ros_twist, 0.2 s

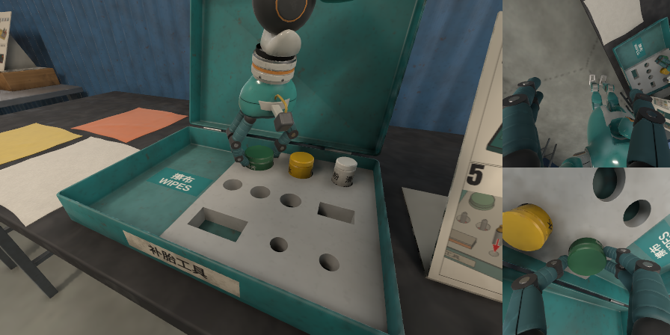R 482 -248 53, 25 -5 -97, 26 97 2, 48, tips 0 -33 145, 12 32 147, -12 33 146. L 474 233 484, 0 0 -100, 0 -100 0, 126, tips 0 75 145, 12 -74 147, -12 -74 147. Base. Head -31 32. Camera 185 -47 241, 73 -44 -52, -52 -85 0

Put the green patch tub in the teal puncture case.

right_twist: {linear: {x: 0.000, y: 0.000, z: -0.018}, angular: {x: 0.00, y: 0.00, z: 0.00}}
right_gripper: {position: 0.033}
right_thumb: {thumb_x: 0.000, thumb_y: 0.000, thumb_z: 0.000}
right_index: {index_x: 0.000, index_y: 0.000, index_z: 0.000}
right_middle: {middle_x: 0.000, middle_y: 0.000, middle_z: 0.000}
left_twist: {linear: {x: 0.000, y: 0.000, z: 0.000}, angular: {x: 0.00, y: 0.00, z: 0.00}}
left_gripper: {position: 0.126}
left_thumb: {thumb_x: 0.000, thumb_y: 0.000, thumb_z: 0.000}
left_index: {index_x: 0.000, index_y: 0.000, index_z: 0.000}
left_middle: {middle_x: 0.000, middle_y: 0.000, middle_z: 0.000}
cmd_vel: {linear: {x: 0.000, y: 0.000}, angular: {z: 0.00}}
head: {pan: 0.00, tilt: 0.00}
